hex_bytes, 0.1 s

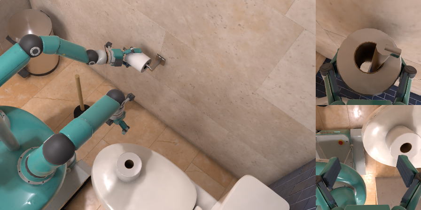R -18 1362 564, 0 100 0, 79 0 -61, 96. L 71 1464 966, 93 28 25, 21 -94 27, 75. Camera 2061, 11 89 44, 99 -12 0

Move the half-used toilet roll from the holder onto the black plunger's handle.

8008008008008008000008188247DF8008008003F8
